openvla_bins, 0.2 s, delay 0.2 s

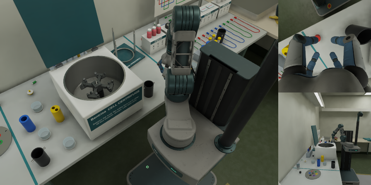R 176 -114 1307, 1 64 77, -86 -39 33, 60, tips 0 -39 157, 39 0 158, 0 40 158, -40 0 157. Base. Camera 1053, -1 -64 -77

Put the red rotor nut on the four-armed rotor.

134 138 143 128 127 128 95 128 128 128 128 128 128 128 128 128 128 128 128 128 128 128
